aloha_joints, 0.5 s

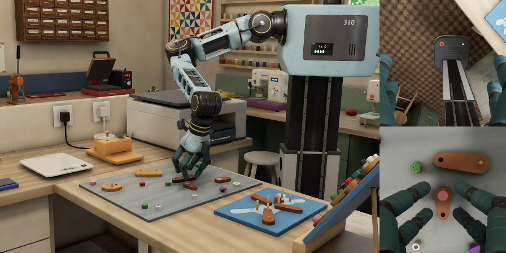R joints 11 72 -36 101 -120 88 72, 331 -454 58, -24 -21 -95, -66 75 0, 26, tips 19 -21 131, 19 21 131, -19 20 131, -19 -21 131. L joints 110 39 -83 110 -69 103 -16, 396 112 414, 0 0 -100, 0 -100 0, 112, tips 19 66 131, 19 -66 131, -19 -66 131, -19 66 131. Torso joints 868. Base. Camera 1587 -414 455, -98 -3 -21, -3 100 2
[1.917, 0.686, -1.448, 1.912, -1.197, 1.793, -0.284, 1.00, 0.019, 0.066, 0.131, 0.019, -0.066, 0.131, -0.019, -0.066, 0.131, -0.019, 0.066, 0.131, 0.185, 1.250, -0.630, 1.758, -2.089, 1.538, 1.262, 0.23, 0.019, -0.021, 0.131, 0.019, 0.021, 0.131, -0.019, 0.020, 0.131, -0.019, -0.021, 0.131, 0.868, 0.000, 0.000, 0.000]

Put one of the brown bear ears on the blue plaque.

[1.917, 0.686, -1.448, 1.912, -1.197, 1.793, -0.284, 1.00, 0.019, 0.066, 0.131, 0.019, -0.066, 0.131, -0.019, -0.066, 0.131, -0.019, 0.066, 0.131, 0.198, 1.179, -0.663, 1.691, -2.148, 1.524, 1.259, 0.26, 0.019, -0.022, 0.131, 0.019, 0.023, 0.131, -0.019, 0.022, 0.131, -0.019, -0.023, 0.131, 0.868, 0.000, 0.000, 0.000]
